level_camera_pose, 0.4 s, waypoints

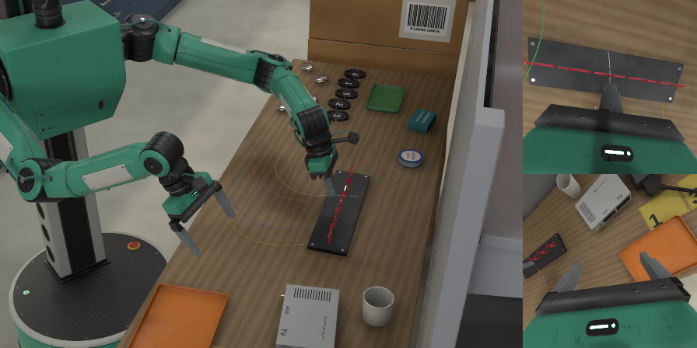R -107 958 1160, 45 89 -9, -58 22 -79, 110. L 183 1099 1495, 29 95 -10, -31 0 -95, 0. Camera 2005, 0 57 82, 100 0 0
R473739540545589491442522421110 L546775624529595490469500405000

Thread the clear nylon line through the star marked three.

R473739540545589491442521421110 L546775624528596491470500405024
